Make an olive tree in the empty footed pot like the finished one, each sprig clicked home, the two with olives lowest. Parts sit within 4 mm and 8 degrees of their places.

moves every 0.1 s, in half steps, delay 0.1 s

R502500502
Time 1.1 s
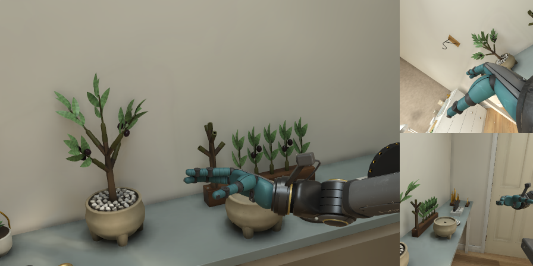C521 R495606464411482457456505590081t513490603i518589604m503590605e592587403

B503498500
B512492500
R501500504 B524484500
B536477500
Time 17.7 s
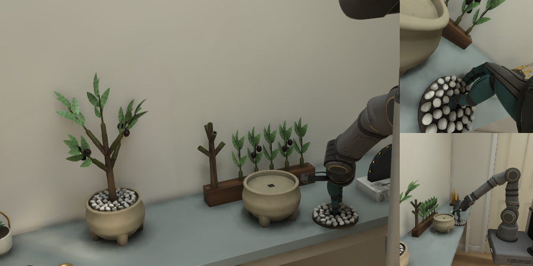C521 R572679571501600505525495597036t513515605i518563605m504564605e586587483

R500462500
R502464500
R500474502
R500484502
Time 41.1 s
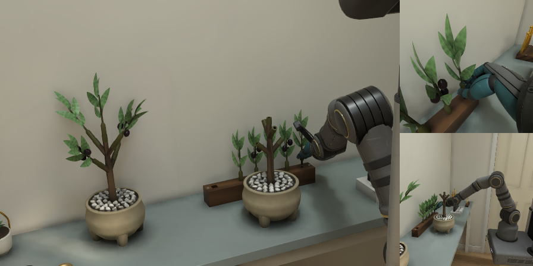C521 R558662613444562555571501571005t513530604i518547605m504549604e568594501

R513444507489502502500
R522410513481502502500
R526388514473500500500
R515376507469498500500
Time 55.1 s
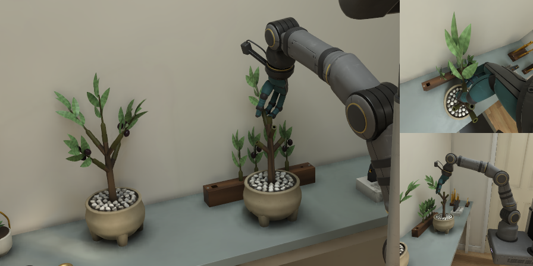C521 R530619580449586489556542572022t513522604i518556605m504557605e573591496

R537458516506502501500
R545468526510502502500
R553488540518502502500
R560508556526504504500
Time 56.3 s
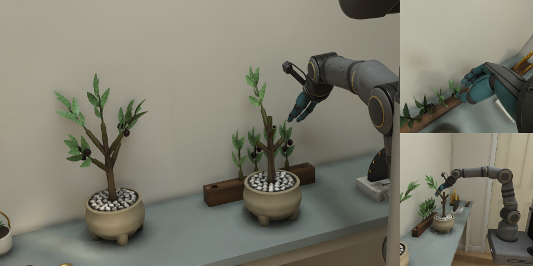C521 R552633602444579525557515581022t513522604i518556605m504557605e581588491

R521620498528502504500
R506606501522500503500
R490586510516500501500
R483566515
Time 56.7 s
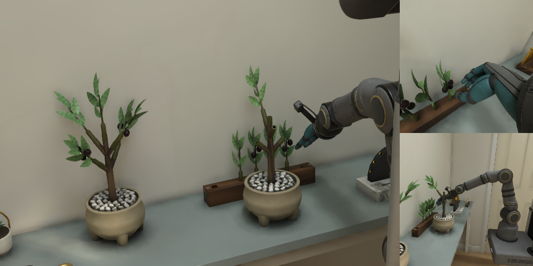C521 R556652603443573538558503582022t513522604i518556605m504557605e581588492

R483542513
hold
hold
hold
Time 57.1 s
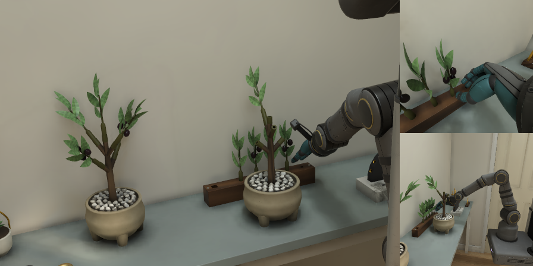C521 R554660605442571541558500582022t513522604i518556605m504557605e577590496

hold
R492510509t500502500i500499500m500498500
R483520515t500504500m500499500
R475530519t500501500m500499500
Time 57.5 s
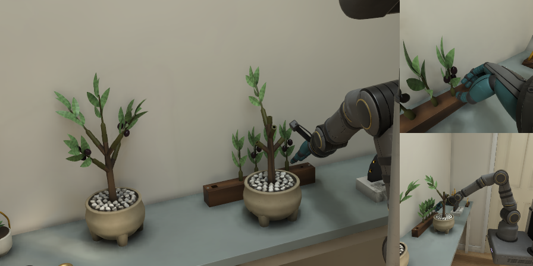C521 R553661606442571541558500582021t513523604i518556605m504556605e577591497

R475532519t500502500m500499500
R476528517t499499500
R481524514
R486518509
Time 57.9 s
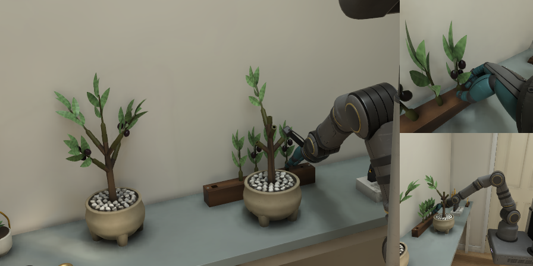C521 R549666608442571541558500582019t513524604i518556605m504555605e573593501

R492510507
hold
Rt500502500i500499500m500498500
Rt500505500i500496500m500496500
hold
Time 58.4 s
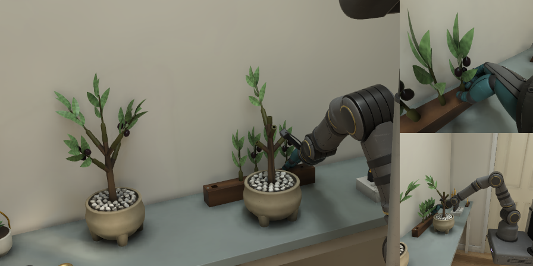C521 R548667609443571541558500582019t512524604i518555605m504554605e571594502

Rt500504500i500496500m499496500
Rt500504500i500496500m499496500
Rt500504500i500496500m500496500
Rt500504500i500496500m500496500
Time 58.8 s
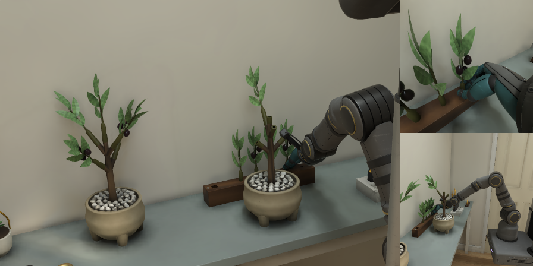C521 R548667609442571541558500582009t513529604i518551605m503550605e571594502

Rt500499500i500501500m500495500
Rt500504499i499498500m500500499
Rt501509497i499496498m500499499
Rm500500499
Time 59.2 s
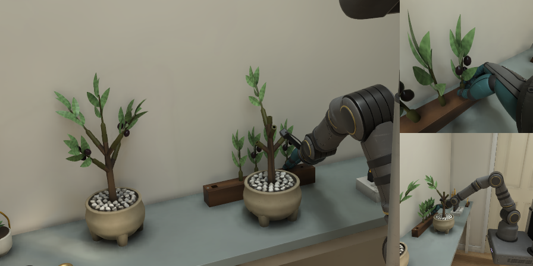C521 R548667609442571541558500582008t513529605i518550606m504548605e571594502

Ri500495499m500498500
Ri500495499
hold
hold
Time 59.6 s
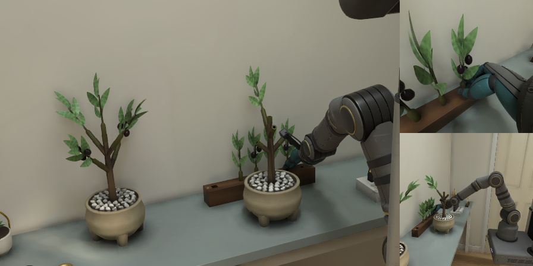C521 R548667609442571541558500582005t513531604i518549606m504548605e571594502

R500492500
R500480500
R500470500
R502466500500500502500t500504499i500497499m500498499
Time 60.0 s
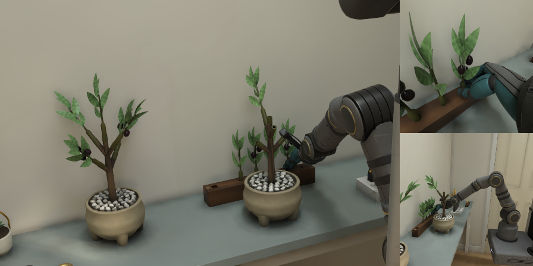C521 R548666609443571541558500582005t513531604i518549606m504548605e571594502

R502474500
hold
hold
hold
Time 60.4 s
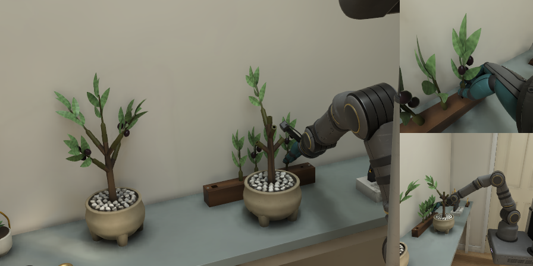C521 R548662609442571541558500582005t512531604i518549605m503548605e573593500

hold
R503476495501496496500
R507450485504492493500
R512418472507486485500
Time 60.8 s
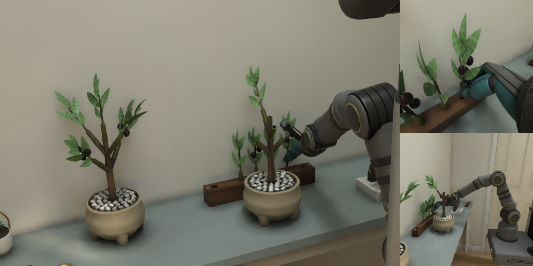C521 R548660609442571540557500582005t512531604i518549605m503548605e573593500

R519396459509480479500
R523380450509476475500
R526372444512472474500
R529366443512472472500
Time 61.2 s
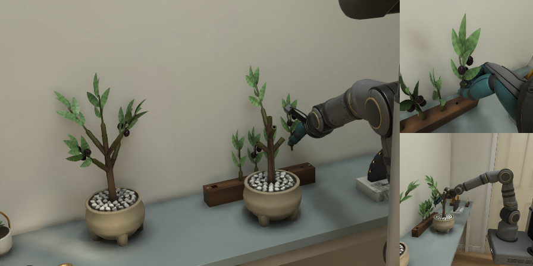C521 R551645603446575538548490587005t512531604i518549605m503548605e579588491

R527364440512472472500t501506499i499497499m500498499
R522366437513474470500i499496499
R509368432511474470500t501507498m500497499
R485378427510478465500
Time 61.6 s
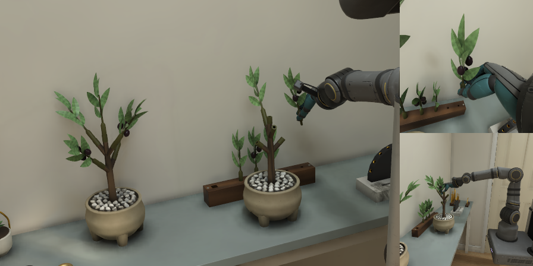C521 R554624593452580536531478592005t512531605i518549606m503548605e594586479

R460388422506484464500i500495498
R432406416504490462500
R412426415502494462500
R397454420502496462500
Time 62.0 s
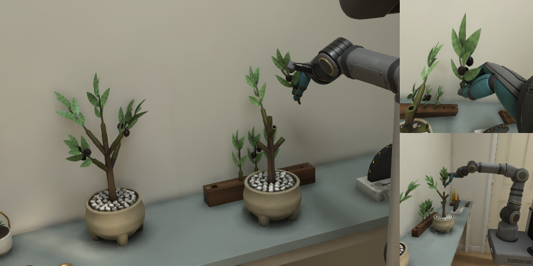C521 R549608581465587535518470594005t512531605i518548605m503548605e600587472

R389482429500494461500
R386518440498492461500
R383546452496488460500
R389568464496486462500t501506498i500497499
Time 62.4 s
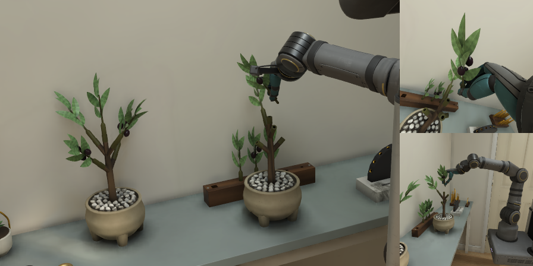C521 R532605570484593534508467594005t512531605i518548605m503548605e595587473

R400578472495484466500
R422576481496486472500t501505498
R447570489496488481500
R478560497497492487500
